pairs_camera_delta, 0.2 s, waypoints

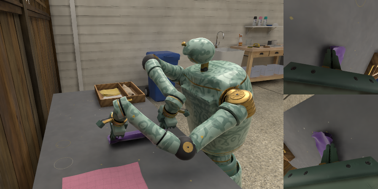R 100 174 1012, -23 72 66, 30 70 -65, 2. L -137 200 940, -29 71 64, -29 -71 65, 2. Base. Camera 563, 0 -94 -33

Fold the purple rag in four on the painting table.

R: position x=+4 y=+14 z=-7 rotation rx=+0.6 ry=+0.5 rz=-0.1 grip=+1 | L: position x=+3 y=+13 z=-7 rotation rx=+0.7 ry=+0.6 rz=-0.1 grip=+1
